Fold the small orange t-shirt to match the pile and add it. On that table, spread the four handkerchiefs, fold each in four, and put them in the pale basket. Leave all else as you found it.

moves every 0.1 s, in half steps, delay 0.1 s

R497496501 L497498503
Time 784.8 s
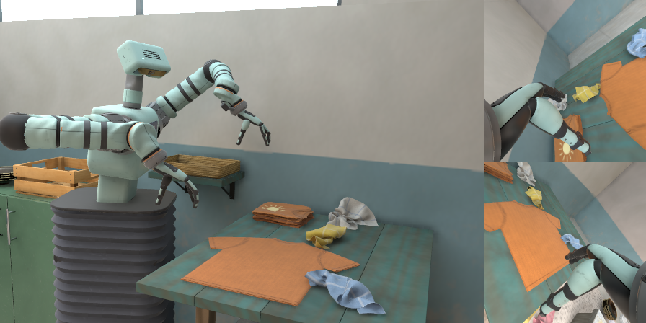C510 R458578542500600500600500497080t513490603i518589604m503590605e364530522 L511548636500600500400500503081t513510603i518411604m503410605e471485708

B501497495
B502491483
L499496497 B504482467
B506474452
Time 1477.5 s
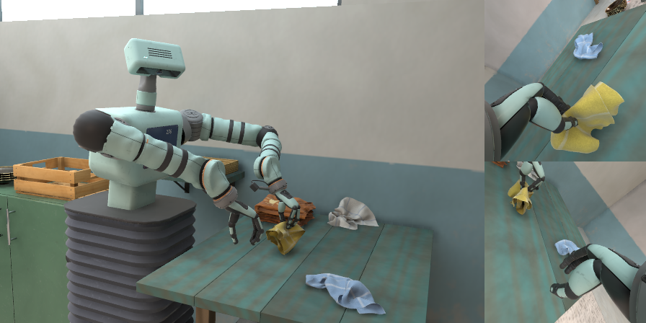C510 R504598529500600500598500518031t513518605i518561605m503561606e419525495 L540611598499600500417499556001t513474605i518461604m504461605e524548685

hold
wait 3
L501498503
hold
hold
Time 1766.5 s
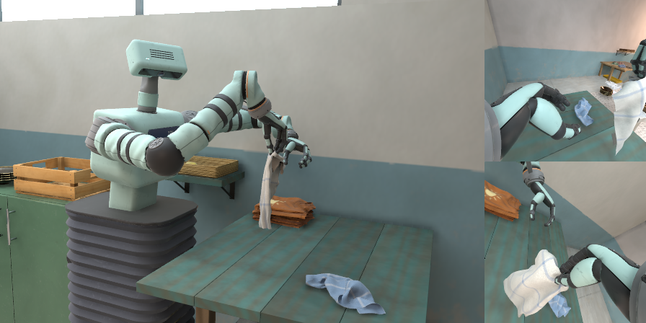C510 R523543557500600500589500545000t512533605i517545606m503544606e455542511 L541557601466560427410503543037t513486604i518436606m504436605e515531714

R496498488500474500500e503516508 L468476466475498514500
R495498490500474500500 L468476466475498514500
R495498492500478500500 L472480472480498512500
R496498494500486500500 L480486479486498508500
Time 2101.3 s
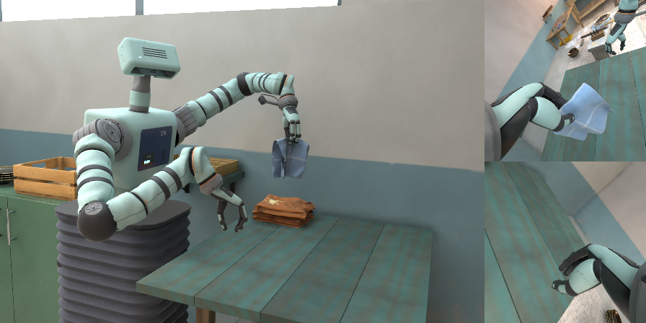C510 R496593543500600500600500499019t513524605i518555605m503556605e422578497 L539543616497600504458495591002t513466603i518453604m503451604e498497701

R495496502500500500500 B490492555
B488491562
B487490568
B487489572
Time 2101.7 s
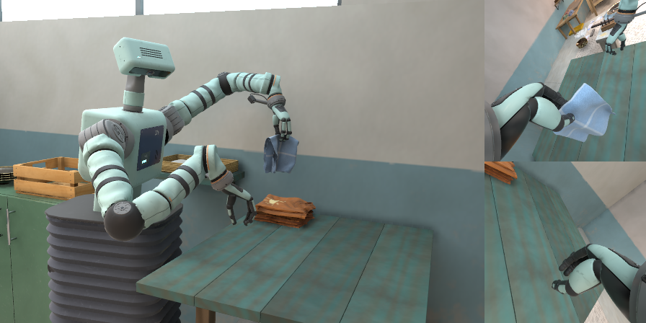C510 R503593559500600500598500518019t513524605i518555605m503556605e438578500 L531543639497600504442495581002t513466603i518453604m503451604e475497715

B486489575
B486489576
B486489575
B486489572
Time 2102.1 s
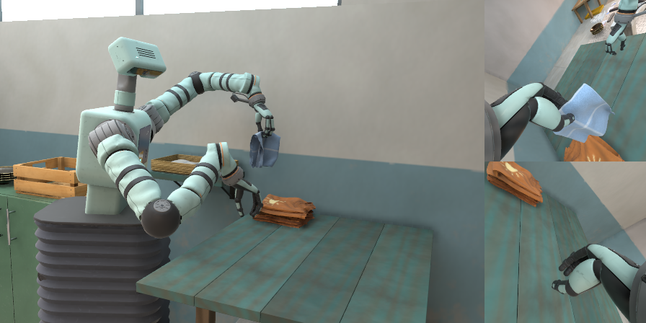C510 R507593580500600500592500540019t513524605i518555605m503556605e458578508 L516543664496600503425495566002t512466603i518453604m503451604e444497726

B487490568
B489491562
B490492553
B492494545
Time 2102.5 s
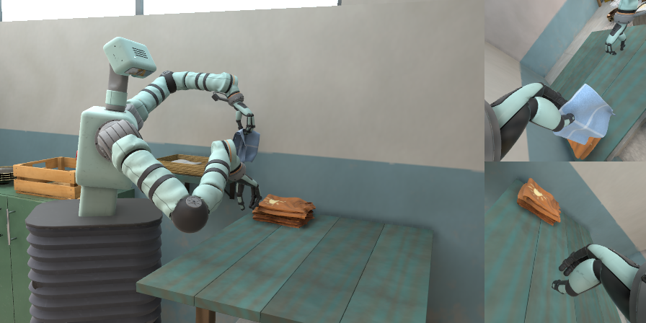C510 R506593598500600500582500557019t513524605i518555605m503556605e473578517 L499543682496600502413495550002t512466602i518453604m503451604e417497728

B494495535
B495497524
B497498513
R498496499
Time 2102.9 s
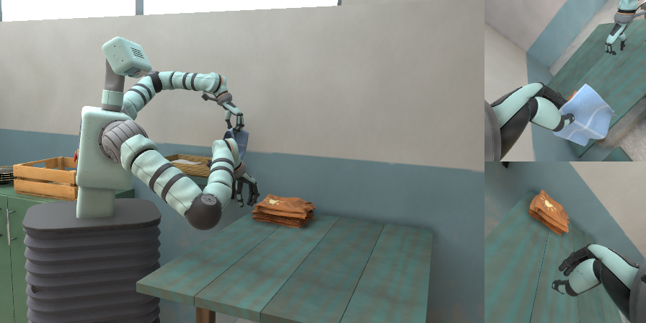C510 R505593605500600500577500563019t513524605i518555605m503556605e478578522 L491543689495600502410495543002t512466602i518453604m503451604e405497728

hold
hold
hold
hold
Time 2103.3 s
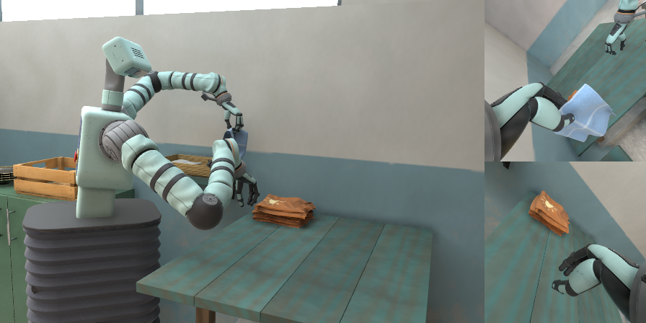C510 R506593605500600500577500563019t513524605i518555605m503556605e478578522 L491543688495600502410495543002t512466602i518453604m503451604e405497728

hold
hold
hold
hold
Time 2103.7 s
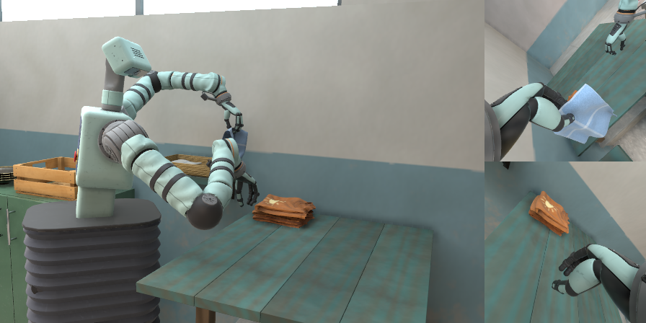C510 R505593605500600500577500563019t513524605i518555605m503556605e478578522 L491543688495600502410495543002t512466602i518453604m503451604e405497728

L493496517
L485492537
L478490556502498501500
L473490569
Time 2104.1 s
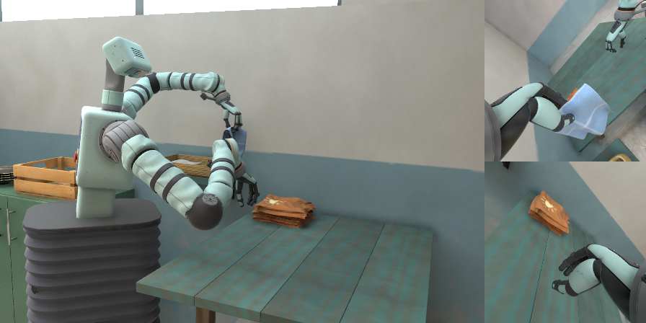C510 R505593605500600500577500563019t513524605i518555605m503556605e478578522 L489542696495600502409495542002t512466602i518453604m503451604e401498730

L470492572
L467494569501498503500
L466496564
L464496559
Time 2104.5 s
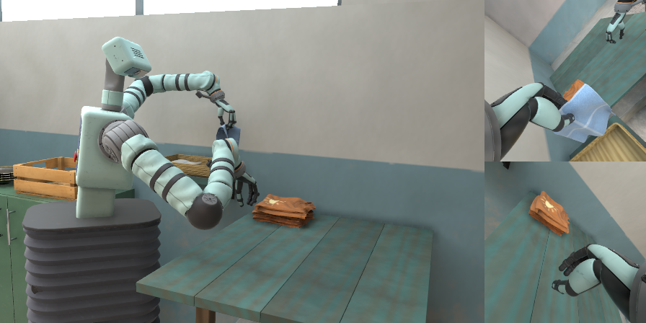C510 R505593605500600500577500563019t513524605i518555605m503556605e478578522 L482541712494600502409494541002t512466602i518453604m503451604e392502734

L459498555503498503500
L456502554504498506500e468504505
L452508552503500508500
L450510551503500508500
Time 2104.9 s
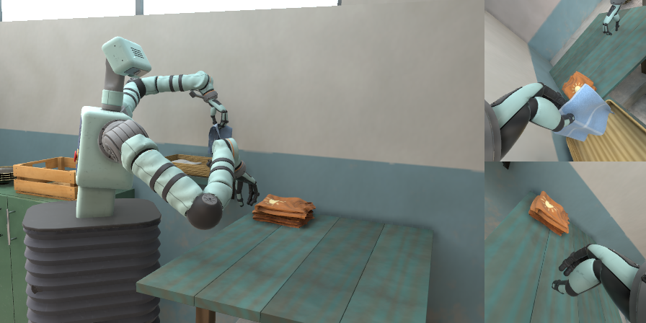C510 R505593605500600500577500563019t513524605i518555605m503556605e478578522 L472542724491600504409490540002t512466603i518453604m503451604e383504736

L451514549503500508500
L453516544504500506500
L458518535504500506500
L466518527503500508500
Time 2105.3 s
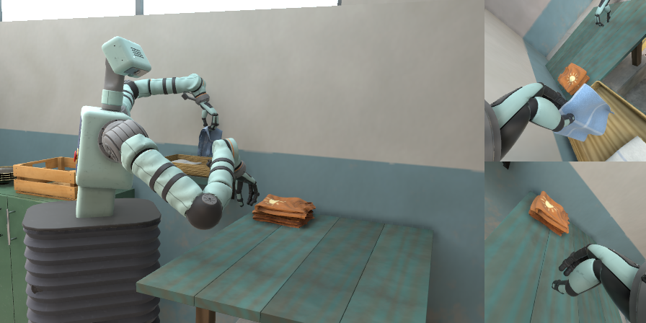C510 R505593605500600500577500563019t513524605i518555605m503556605e478578522 L462547735486599506410485540002t512466603i518453604m503451604e376508737

L471518519
L475520514502500505500
L479524511
L484524509503500503500
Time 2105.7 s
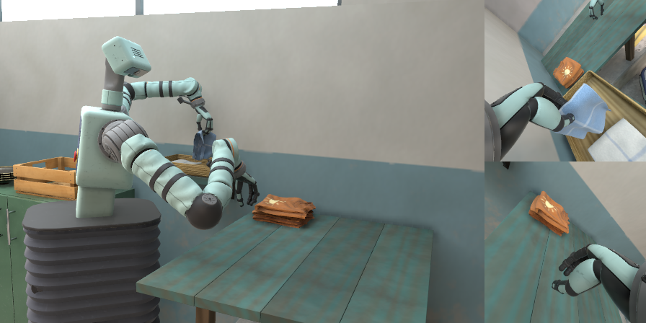C510 R505593605500600500577500563019t513524605i518555605m503556605e478578522 L456552739483598508410481540002t512466603i518453604m503451604e372510737

L490520505
L494514500501500503500
L496506499
hold
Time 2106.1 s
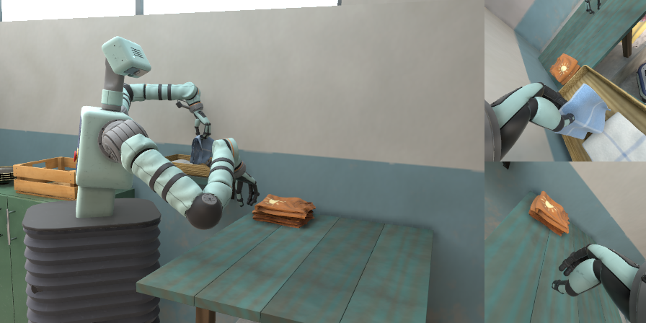C510 R505593605500600500577500563019t513524605i518555605m503556605e478578522 L455556740481598509411479540002t512466603i518453604m503451604e371510737

hold
hold
hold
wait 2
L494504498
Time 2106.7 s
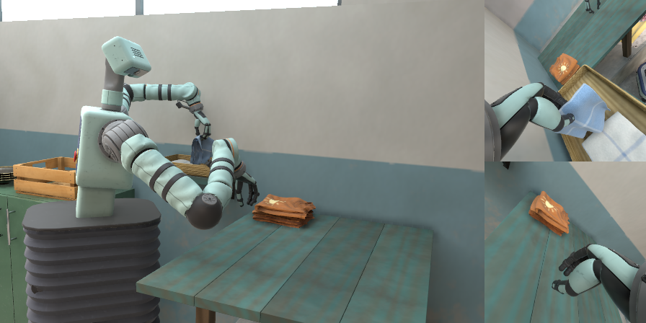C510 R505593605500600500577500563019t513524605i518555605m503556605e478578522 L455556740481598509411479540002t512466603i518453604m503451604e371510737

L493512497
L494518498
L496522499499500502500
L501522496502500507500
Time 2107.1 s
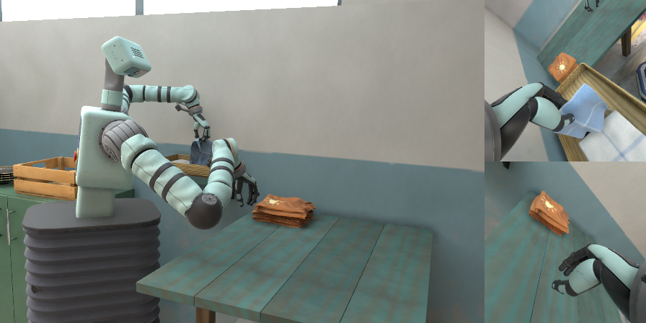C510 R505593605500600500577500563019t513524605i518555605m503556605e478578522 L454561740480598509411479540002t512466603i518453604m503451604e371511737

L509520493506500511500
L514520491508500514500
L515520489506500513500
L518520488505500510500
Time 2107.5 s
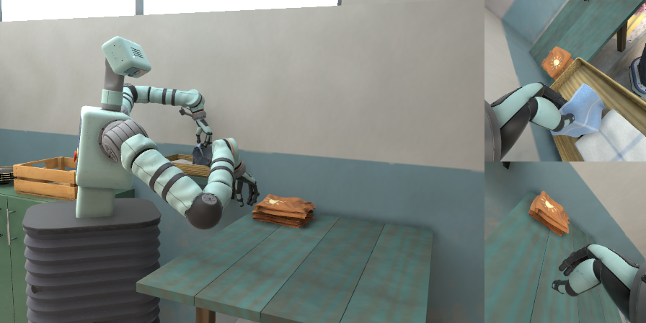C510 R505593605500600500577500563019t513524605i518555605m503556605e478578522 L457566739471595513413468539002t512466603i518453604m503451604e378511738

L520522486505500508500e539492498
L522522487505500508500e542492497
L522522487503500508500e544496498
L522524487503500508500
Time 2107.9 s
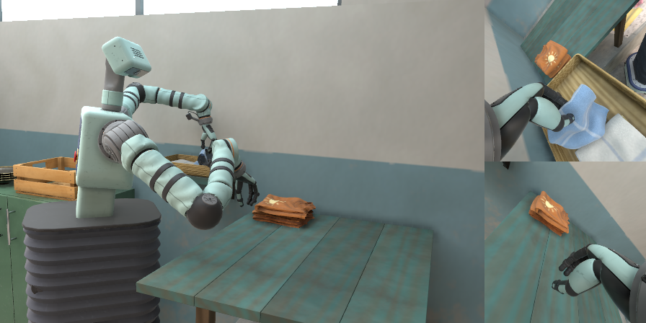C510 R505593605500600500577500563019t513524605i518555605m503556605e478578522 L462572736464592516416461538002t512466603i518453604m503451604e387509738

L520524488504500506500
L520522488
L520522488
L517524489
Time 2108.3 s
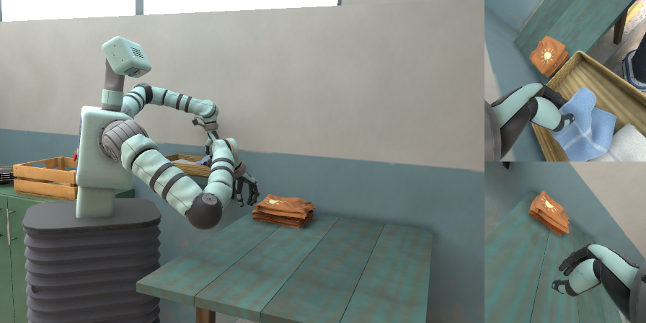C510 R505593605500600500577500563019t513524605i518555605m503556605e478578522 L466578734461591517417458537002t512466603i518453604m503451604e394510737

L516522491
L516520491
L514520491
L512518492498500495500
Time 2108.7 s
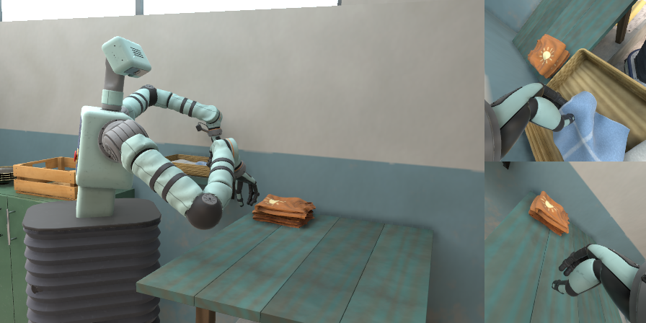C510 R505593605500600500577500563019t513524605i518555605m503556605e478578522 L470583732461591517417458537002t512466603i518453604m503451604e399512737

L511512494497500490500
L507508494497500490500
L502506494497500492500
hold
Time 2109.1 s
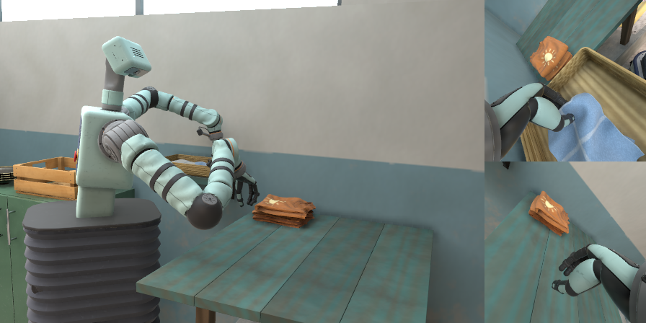C510 R505593605500600500577500563019t513524605i518555605m503556605e478578522 L473586731467593515415464538002t512466603i518453604m503451604e399514738

hold
hold
hold
L498492499501500503500
L496484500502500505500
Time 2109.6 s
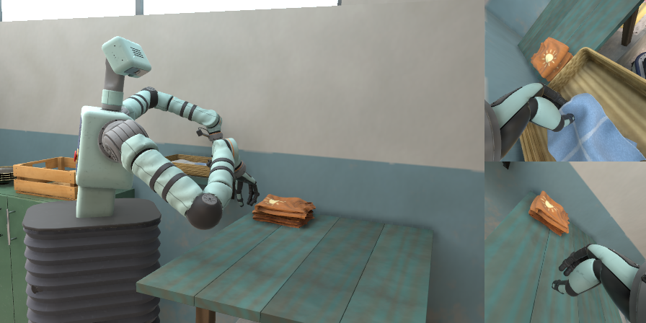C510 R505593605500600500577500563019t513524605i518555605m503556605e478578522 L473586731467593515415464538002t512466603i518453604m503451604e399514737

L493478502504500506500
L490472503503500508500
L489470502505500510500
L489468502506500511500
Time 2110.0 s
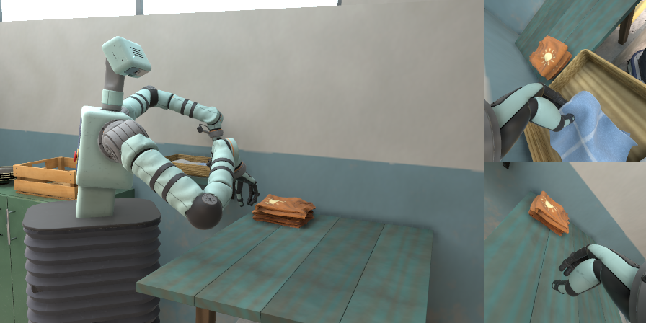C510 R505593605500600500577500563019t513524605i518555605m503556605e478578522 L471582732462591517417459537002t512466603i518453604m503451604e399511737

L489468502507500516500
L489468502508500518500
L488468504508500518500
L488468504509500521500e524478483
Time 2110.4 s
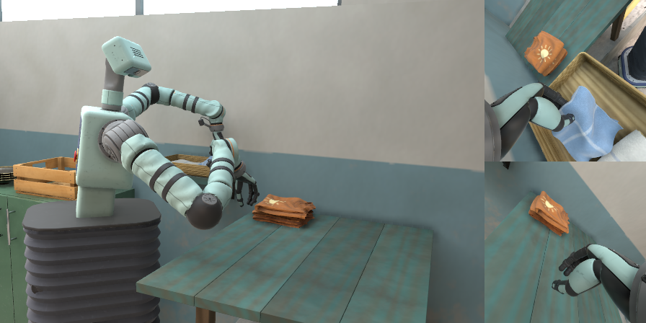C510 R505593605500600500577500563019t513524605i518555605m503556605e478578522 L469575733452585522422447534002t512466603i518453604m503451604e402508735

L486468503509500521500
L486470503509500521500
L486470503509500521500
L489472502510500519500t501496499
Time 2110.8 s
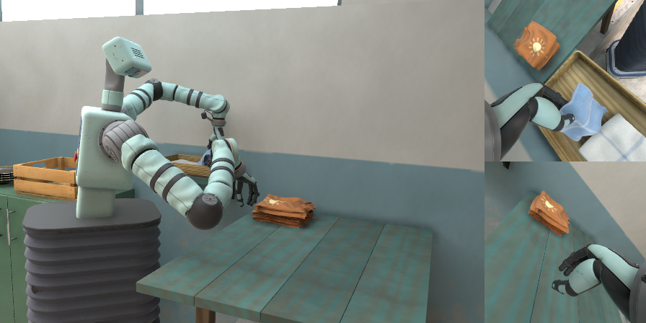C510 R505593605500600500577500563019t513524605i518555605m503556605e478578522 L465568735439575527432433530002t512466603i518453604m503451604e406504732

L488474504510500519500
L486474503509500521500
L486474503509500521500
L486476503508500518500
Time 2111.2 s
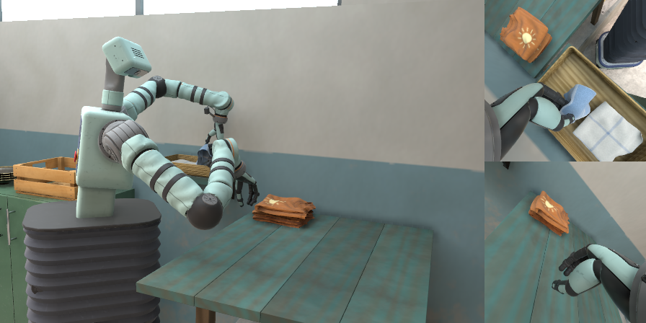C510 R505593605500600500577500563019t513524605i518555605m503556605e478578522 L462563736429563532443422525002t512466603i518453604m503451604e410501728

L488480504507500516500
L491484501506500511500
hold
L498496499501500503500
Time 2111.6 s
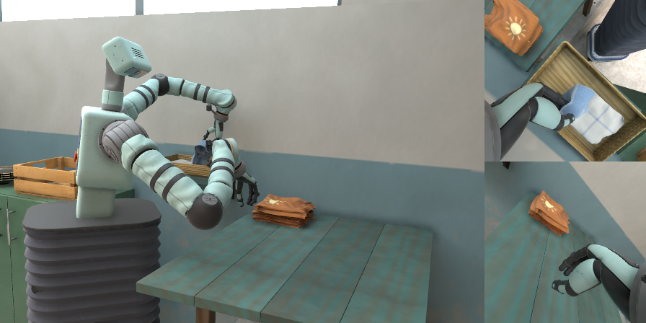C510 R505593605500600500577500563019t513524605i518555605m503556605e478578522 L460559737423554534451416521002t512466603i518453604m503451604e413499727

hold
hold
hold
hold
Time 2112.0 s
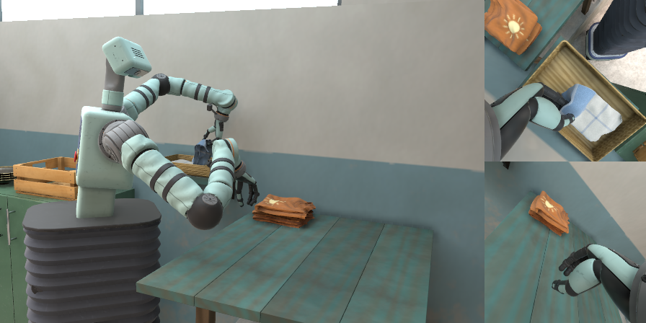C510 R505593605500600500577500563019t513524605i518555605m503556605e478578522 L461559737422553535452415521002t512466603i518453604m503451604e413500726

L496498499
L494498500
hold
L498496499
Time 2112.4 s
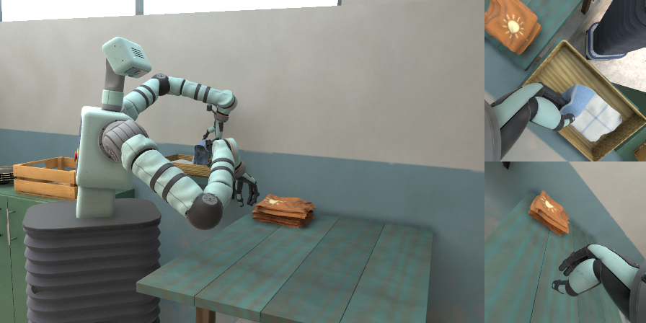C510 R505593605500600500577500563019t513524605i518555605m503556605e478578522 L460559737422553535452415521002t512466603i518453604m503451604e413500727

hold
hold
hold
hold
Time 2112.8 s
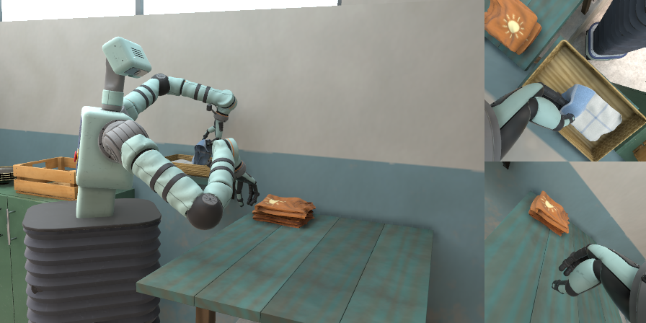C510 R505593605500600500577500563019t513524605i518555605m503556605e478578522 L460559737422553535452415521002t512466603i518453604m503451604e413500727

hold
hold
hold
hold
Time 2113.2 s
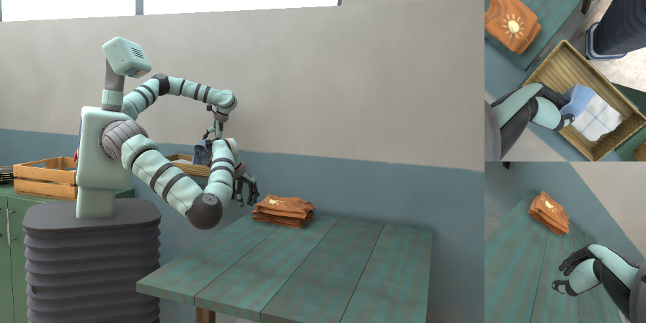C510 R505593605500600500577500563019t513524605i518555605m503556605e478578522 L460559737422553535452415521002t512466603i518453604m503451604e413500727

hold
hold
hold
hold
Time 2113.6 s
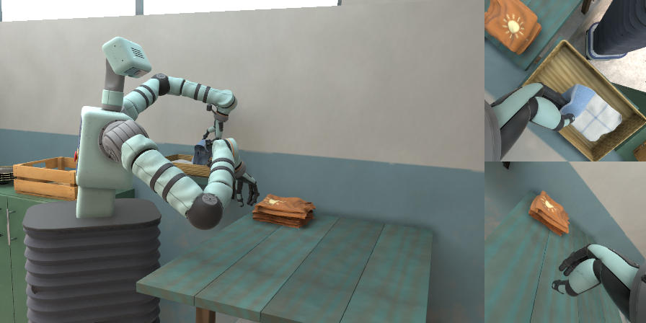C510 R505593605500600500577500563019t513524605i518555605m503556605e478578522 L460559737422553535452415521002t512466603i518453604m503451604e413500727

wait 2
L486494503498500495500
L476490508494500487500
L465488512492500482500
L457488517491500479500
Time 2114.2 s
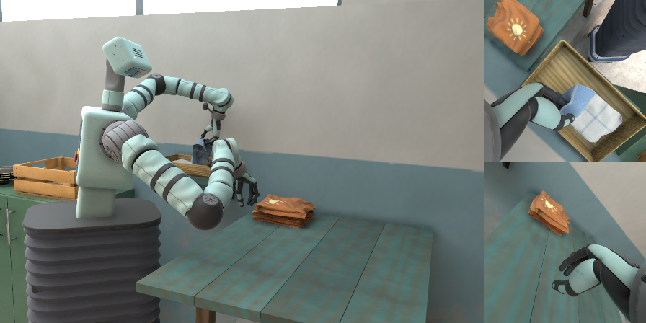C510 R505593605500600500577500563019t513524605i518555605m503556605e478578522 L456558739427560533445420524002t512466603i518453604m503451604e404500730

L457490517489500479500
L461494517491500479500
L464496514492500482500
L467498513491500484500
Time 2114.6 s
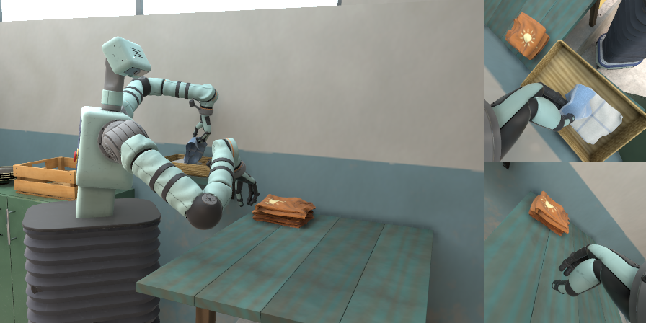C510 R505593605500600500577500563019t513524605i518555605m503556605e478578522 L448557742438574528433432530002t512466603i518453604m503451604e388503735

L470502512491500484500
L473502509493498484500
L483504504494498487500
L494508500497500492500
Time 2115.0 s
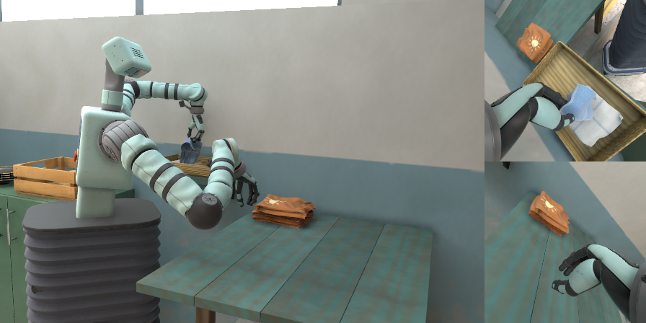C510 R505593605500600500577500563019t513524605i518555605m503556605e478578522 L443559745448582523425443533002t512466603i518453604m503451604e377507737

L504512495497500497500
L514514492
L519518490
L520520486
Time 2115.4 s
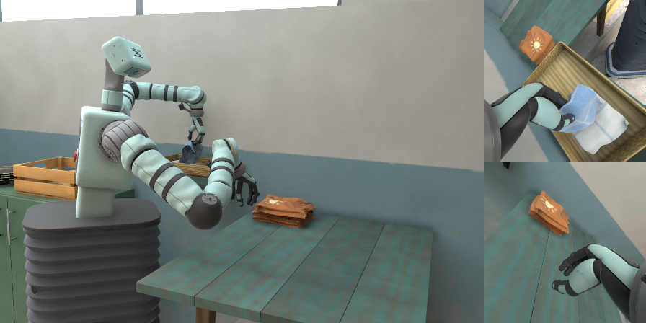C510 R505593605500600500577500563019t513524605i518555605m503556605e478578522 L445563744448583522424444534002t512466603i518453604m503451604e379507737

L520518486
L520518488
L522518487
L522518487
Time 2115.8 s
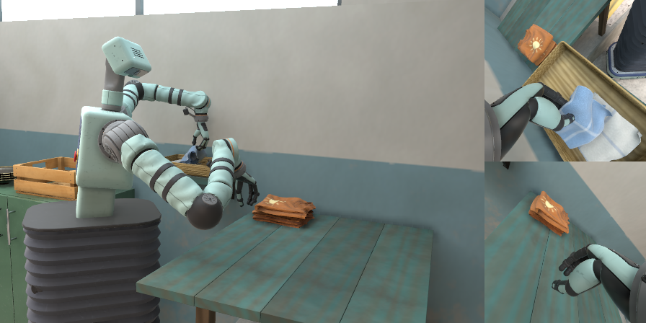C510 R505593605500600500577500563019t513524605i518555605m503556605e478578522 L451568741448583522424444534002t512466603i518453604m503451604e385507737

L522518487
L522516487
L522516487e530494495
L522518487
